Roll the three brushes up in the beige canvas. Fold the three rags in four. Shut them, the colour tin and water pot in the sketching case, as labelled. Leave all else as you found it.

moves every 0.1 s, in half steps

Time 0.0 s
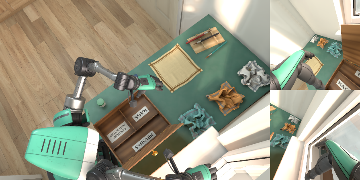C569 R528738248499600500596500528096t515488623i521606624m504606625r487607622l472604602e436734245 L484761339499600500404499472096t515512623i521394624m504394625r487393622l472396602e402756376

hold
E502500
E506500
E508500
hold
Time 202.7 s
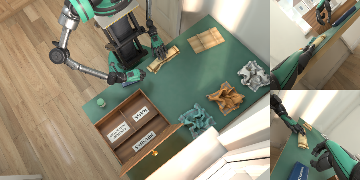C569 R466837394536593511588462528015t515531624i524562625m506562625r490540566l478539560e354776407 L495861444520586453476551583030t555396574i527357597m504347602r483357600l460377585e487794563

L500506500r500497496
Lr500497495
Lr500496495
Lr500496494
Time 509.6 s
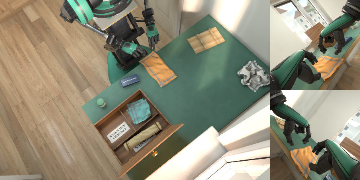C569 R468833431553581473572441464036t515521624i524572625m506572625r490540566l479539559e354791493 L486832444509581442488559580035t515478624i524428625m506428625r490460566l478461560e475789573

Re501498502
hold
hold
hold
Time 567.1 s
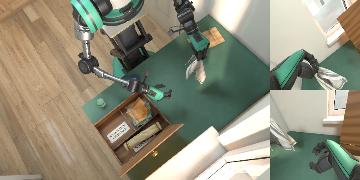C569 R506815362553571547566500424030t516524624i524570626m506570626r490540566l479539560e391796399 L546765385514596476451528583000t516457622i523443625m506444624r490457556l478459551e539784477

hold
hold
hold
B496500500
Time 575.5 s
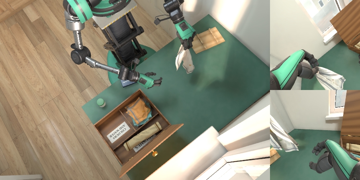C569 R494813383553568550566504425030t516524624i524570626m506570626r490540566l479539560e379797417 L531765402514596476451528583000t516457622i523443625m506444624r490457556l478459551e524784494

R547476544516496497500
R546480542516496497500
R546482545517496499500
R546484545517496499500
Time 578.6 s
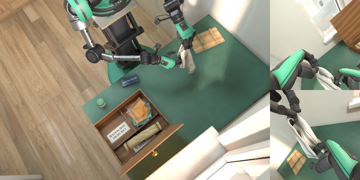C569 R524806412552551568571519432030t516524624i524570626m506570626r490540566l479539560e401796418 L531765402514596476451528583000t516457622i523443625m506444624r490457556l478459551e524784494

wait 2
R499500496t500502500i500498500m500499500
R501500492t500506499i500495499m500496499r500500499l500500499
R501498489t499504500m500496500r500500501l501500500
R501498492t500506499i500496499m500496499r500500499l500500499
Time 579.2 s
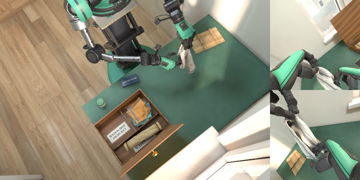C569 R524806410552551568571519432022t515529624i524566625m506566625r490540566l479539559e402796417 L531765402514596476451528583000t516457622i523443625m506444624r490457556l478459551e524784494

R500498494t499500500i500499500m500499500r500500501l500500501
Rt500504499i500498500m500498499r500500499l500500499
Rt501509498i499496499m500495499r500500498l500500498
Rt500500501i500499501m500498501r500500501l501500500
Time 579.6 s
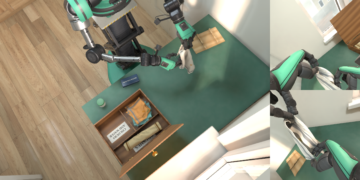C569 R524806409552551568571519432013t516535623i523562624m506563624r490540564l478539558e402795417 L531765402514596476451528583000t516457622i523443625m506444624r490457556l478459551e524784494

Rt500498500i500501500m500500501r500500501
Rt500503499i500497499m500498499r500501500l501500500
Rt500499501i500499500m500499500r500500501l500500501
Rm500498500
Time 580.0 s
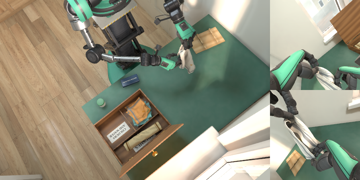C569 R524805409552551568571519432011t516535623i523561624m506561624r490541565l479539559e402795417 L531765402514596476451528583000t516457622i523443625m506444624r490457556l478459551e524784494

Rt500496501i500503501m500501501r500500501l500500501
Rt500505498i500498499m500497499r500500499l500500499
Rt500502500i500498500m500498500r500500499l500500499
Rt500504500i500498500
Rt501509498i500496499m500497499r500500498l500500498
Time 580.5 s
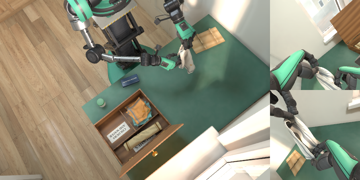C569 R524806409552551568571519432010t515535624i523561625m506560625r490540565l479539559e402795417 L531765402514596476451528583000t516457622i523443625m506444624r490457556l478459551e524784494

Rt500500501i500499500m500499500r500500501l500500501
Rt500499500r500500501
Rt500504499i500498500m500497499r500501500l501500500
Rt499499501i500497501m500499501r500500501l501500500
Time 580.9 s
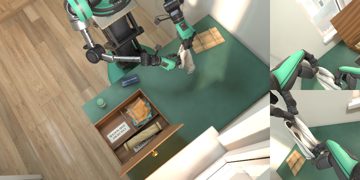C569 R524806409552551568571519432003t516539623i523558625m506557624r490541565l479539559e402795417 L531765402514596476451528583000t516457622i523443625m506444624r490457556l478459551e524784494

Rt500504499i500499500m500498500r500500499
Rt501510496i499496498m500496498r500500497l500500498
Rt501513495i499495497m500494497
Rt501515494i499493497m499492496
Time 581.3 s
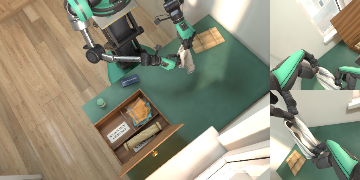C569 R524806409552551568571519432000t516544622i523556624m506554623r490540563l479539557e402795417 L531765402514596476451528583000t516457622i523443625m506444624r490457556l478459551e524784494

Ri499493498m499494498r500500497l501501498
Rt501513495l501501498
Rr500500497l501501498
Rr500500497l500500498
Rl500500498
Rr499501497l500500498
Rl500500498
Rl500501498
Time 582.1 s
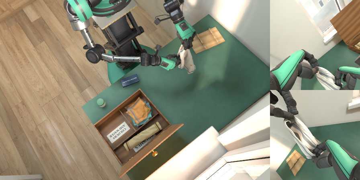C569 R524806409552551568571519432000t516545622i523556625m505553623r490541557l479540552e402795417 L531765402514596476451528583000t516457622i523443625m506444624r490457556l478459551e524784494

Rr500501499
Rl500501499
Rr500502499
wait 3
R497494497497502503500 L505498506499502498500
R496488493493502504500 L513498512496502498500
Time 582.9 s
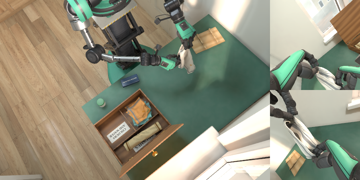C569 R524805409552553567570519431000t516545622i523556625m505553623r490543556l478541551e402795417 L532765403515596475452529583000t516457622i523443625m506444624r490457556l478459551e524784494

R497482490490502503500 L517500517496502498500
R495482488488502505500 L517502517496504498500
R494480487488502505500 L517502517496504498500
R496478485487502506500 L517506517494504500500
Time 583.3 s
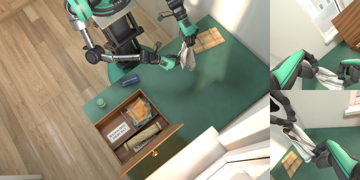C569 R523801406551560562569515429000t516545622i523556625m505553623r490543556l478541551e402793414 L535766406515595472454532583000t516457622i523443625m506444624r490457556l478459551e525786500

R496476485485502507500 L516508516493506498500
R496474485484502506500 L514510517495506497500
R496474485484502506500 L515510518495504497500
R496474485482502507500 L515508518493504498500
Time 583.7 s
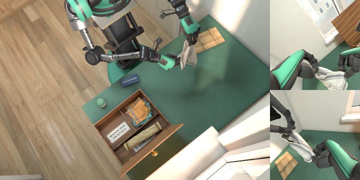C569 R522797403549569554567510426000t516545622i523556625m505553623r490543556l478541551e403791411 L538768409515593467457536583000t516457622i523443625m506444624r490457556l478459551e526789507

R496472485482502507500 L517506517492506496500
R496472485482502507500 L517506517492506496500
R496470485481502508500 L515508518492506496500
R497470487481502508500 L515512518493506498500
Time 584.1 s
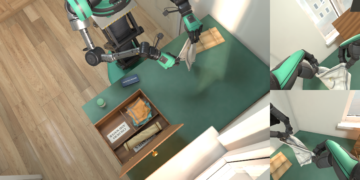C569 R521791399545578543565504425000t516545622i523556625m505553623r490543556l478541551e404787408 L542769412516591461462542582000t516457622i523443625m506444624r490457556l478459551e525791514

R498470488481502508500 L513514518492506496500
R499470490481502508500 L511516519492506496500
R501468492481502508500 L509520516492508496500
R502468493480504507500 L507524515492508496500
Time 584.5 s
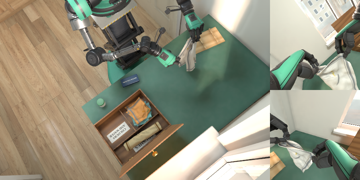C569 R521785396541585532564497423000t516545622i523556625m505553623r490543556l478541551e407783405 L544773416516588455467547582000t516457622i523443625m506445624r490457556l478459551e523793523

R503470495478504508500 L502522514492506496500
R503470495479502510500 L497518515492506496500
R505468496481502508500 L490512516492506496500
R506470498480502507500 L486506517493506498500
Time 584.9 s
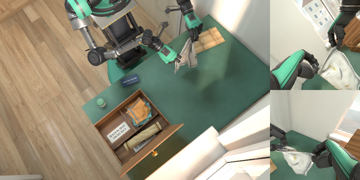C569 R521780395537591520563491423000t516545622i523556625m505552623r490543556l478541551e411778403 L544776418516585450471552580000t516457622i523443625m506445624r490457556l478459551e520795531

R507470499480504507500 L483502517493506498500
R506472500481504508500 L483502517492506496500
R507472502481502508500 L482500515492506496500
R508472504481502508500i499492497m500495498 L480500514492506496500
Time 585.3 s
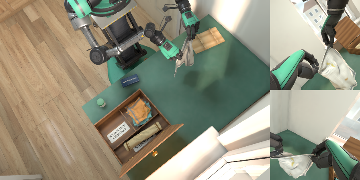C569 R522775395532595506563484424000t516545622i523556625m505552623r490543556l478541551e416773402 L540776422515582445475557578000t516457622i523443625m506445624r490457556l478459551e516796538

R510474502482502507500 L481500511495506497500
R508476504482502507500 L482502510495506497500
R508476504484502506500t501513495 L482502510493506498500
R510476505484504506500 L482502507493506498500
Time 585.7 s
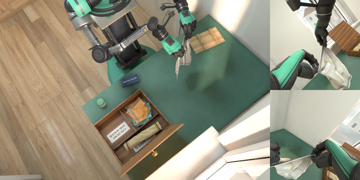C569 R524769395527596492562476425000t516545622i524556625m506552623r490543556l478541551e421768401 L536777424514578440480562576000t516457622i523443625m506445624r490457556l478459551e513797542

R510478505484502506500 L484500506493506498500
R510478505485502504500m500495497e517472499 L483498504495506497500
R507482505488502505500 L484500503496504498500
R507482505488502505500 L486498502496504498500
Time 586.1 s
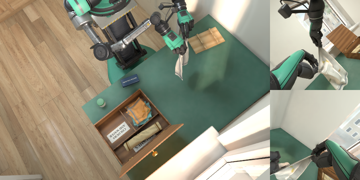C569 R526765395523596483562472427000t516546622i524556625m506552623r490543556l478541551e424763401 L533776424514576437484565574000t516457622i523443625m506445624r490457556l478459551e511797546

R505486503488502505500 L486500502496504498500
R505486503491502505500 L488498502496504498500
R503490503494500502500
hold
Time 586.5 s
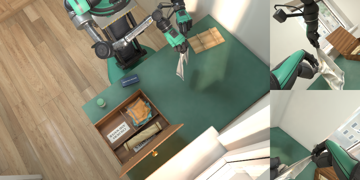C569 R527763396520595476562469428000t516546622i524556625m506552623r490543556l478541551e427760402 L531776425513574434486567573000t516457622i523443625m506445624r490457556l478459551e510797547

R500500500500500500500 L499500498
hold
hold
hold
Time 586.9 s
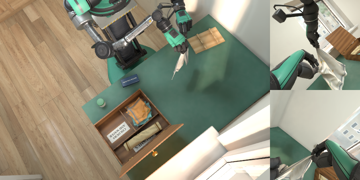C569 R527763396520595477562469428000t516546622i524556625m506552623r490543556l478541551e427760402 L531776424513574434486567573000t516457622i523443625m506445624r490457556l478459551e510797547

hold
hold
hold
hold
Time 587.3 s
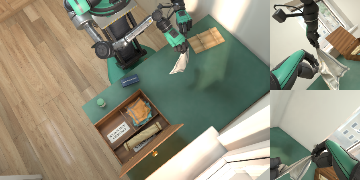C569 R527763396520595477562469428000t516546622i524556625m506552623r490543556l478541551e427760402 L531776424513574434486567573000t516457622i523443625m506445624r490457556l478459551e510797547

hold
hold
hold
hold
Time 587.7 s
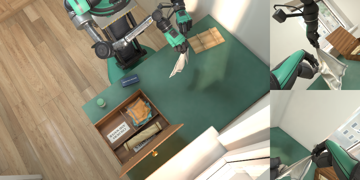C569 R527763396520595477562469428000t516546622i524556625m506552623r490543556l478541551e427760402 L531776424513574434486567573000t516457622i523443625m506445624r490457556l478459551e510797547

hold
hold
hold
hold
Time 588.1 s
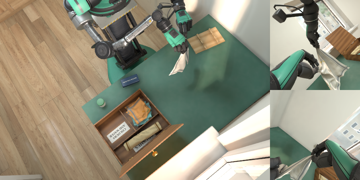C569 R527763396520595477562469428000t516546622i524556625m506552623r490543556l478541551e427760402 L531776424513574434486567573000t516457622i523443625m506445624r490457556l478459551e510797547

hold
hold
hold
hold
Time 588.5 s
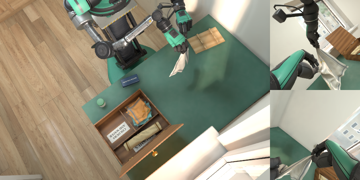C569 R527763396520595477562469428000t516546622i524556625m506552623r490543556l478541551e427760402 L531776424513574434486567573000t516457622i523443625m506445624r490457556l478459551e510797547

hold
hold
hold
hold
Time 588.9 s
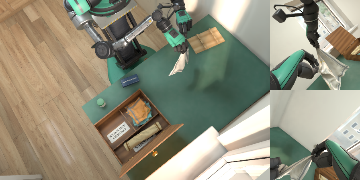C569 R527763396520595477562469428000t516546622i524556625m506552623r490543556l478541551e427760402 L531776424513574434486567573000t516457622i523443625m506445624r490457556l478459551e510797547

hold
hold
hold
hold
Lt500494498i499505499m500503499r500501502l500500501
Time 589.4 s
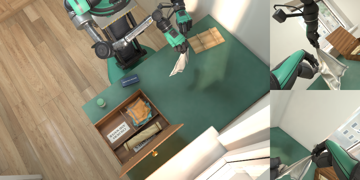C569 R527763396520595477562469428000t516546622i524556625m506552623r490543556l478541551e427760402 L531776424513574434486567573000t516457622i523443625m506445624r490457556l478459551e510797547

Lt500502501i500501500m500499501r500503504l501501503
Lt499514502i500492500m500491501r500502508l501502507
Lt499516502i500491500m500489501r500501505l500502504
Li500491501r500500503
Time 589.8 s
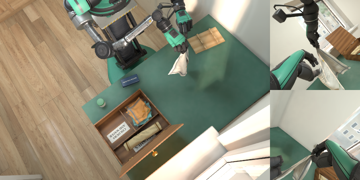C569 R527763396520595477562469428000t516546622i524556625m506552623r490543556l478541551e427760402 L531776424513574434486567573014t515467624i523438625m506438625r490460563l479461556e510797547

Lt500506501i500496501m500496501r500500502l500500502
Lt500501500i500499500
Lt500501500i500499500m500499500r500500502
Lt500505500i500495500m500495500r500500502l501500502
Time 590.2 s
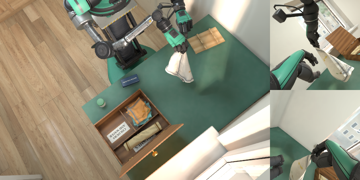C569 R527763396520595477562469428000t516546622i524556625m506552623r490543556l478541551e427760402 L531776424513574434486567573024t515472624i523434625m506433626r490460564l478461558e510797547

hold
hold
hold
hold
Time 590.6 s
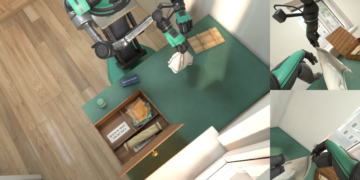C569 R527763396520595477562469428000t516546622i524556625m506552623r490543556l478541551e427760402 L531776424513574434486567573034t515477625i523429626m506429626r490460566l479461559e510797547

hold
hold
hold
hold
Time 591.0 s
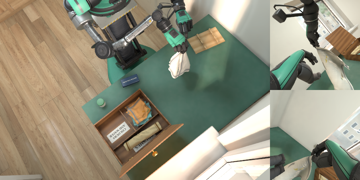C569 R527763396520595477562469428000t516546622i524556625m506552623r490543556l478541551e427760402 L531776424513574434486567573034t515478625i523429626m506429626r490460566l479461559e510797547

hold
hold
hold
L498496507503496500500
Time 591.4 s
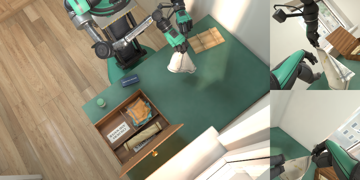C569 R527763396520595477562469428000t516546622i524556625m506552623r490543556l478541551e427760402 L531776424513574434486567573034t515478625i523429626m506429626r490460566l479461559e510797547

L498492513507494502500
L496490517510492502500
L496490517510492502500
L497492515510492502500
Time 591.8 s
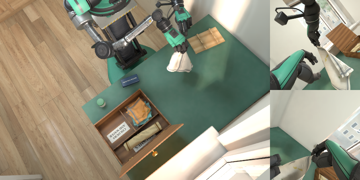C569 R527763396520595477562469428000t516546622i524556625m506552623r490543556l478541551e427760402 L530775428515578439481562576034t515478625i523429626m506429626r490460566l479461559e510797546

L497492515510492502500
L498494510
L498496504
hold
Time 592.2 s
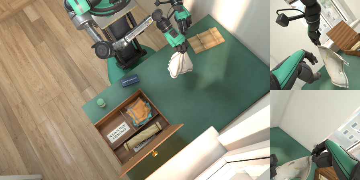C569 R527763396520595477562469428000t516546622i524556625m506552623r490543556l478541551e427760402 L530774430516581443478559578034t515478625i523429626m506429626r490460566l479461559e510797545

hold
hold
hold
hold
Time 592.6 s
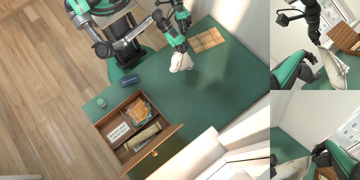C569 R527763396520595477562469428000t516546622i524556625m506552623r490543556l478541551e427760402 L530774430516581443478559578034t515478625i523429626m506429626r490460566l479461559e511797545

hold
hold
hold
hold
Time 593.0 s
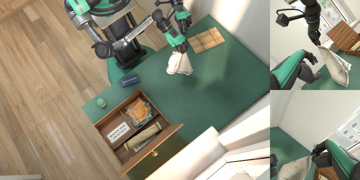C569 R527763396520595477562469428000t516546622i524556625m506552623r490543556l478541551e427760402 L530774430516581443478559578034t515478625i523429626m506429626r490460566l479461559e511797545

hold
hold
hold
hold
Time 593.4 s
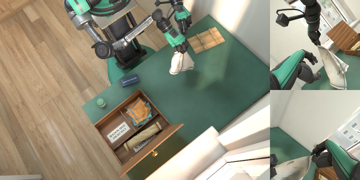C569 R527763396520595477562469428000t516546622i524556625m506552623r490543556l478541551e427760402 L530774430516581443478559578034t515478625i523429626m506429626r490460566l479461559e511797545

hold
hold
hold
hold
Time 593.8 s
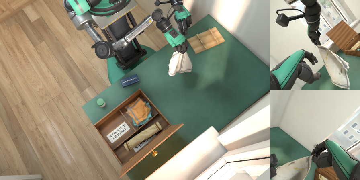C569 R527763396520595477562469428000t516546622i524556625m506552623r490543556l478541551e427760402 L530774430516581443478559578034t515478625i523429626m506429626r490460566l479461559e511797545

hold
hold
hold
hold
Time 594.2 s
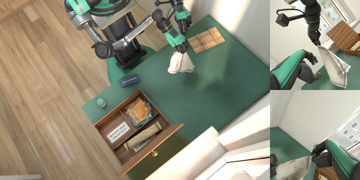C569 R527763396520595477562469428000t516546622i524556625m506552623r490543556l478541551e427760402 L530774430516581443478559578034t515478625i523429626m506429626r490460566l479461559e511797545

hold
hold
hold
hold
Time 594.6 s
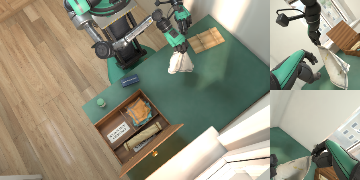C569 R527763396520595477562469428000t516546622i524556625m506552623r490543556l478541551e427760402 L530774430516581443478559578034t515478625i523429626m506429626r490460566l479461559e511797545

hold
hold
hold
hold
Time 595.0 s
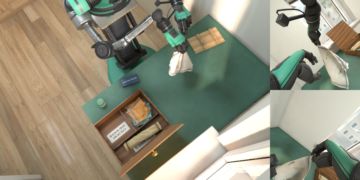C569 R527763396520595477562469428000t516546622i524556625m506552623r490543556l478541551e427760402 L530774430516581443478559578034t515478625i523429626m506429626r490460566l479461559e511797545

hold
hold
hold
hold
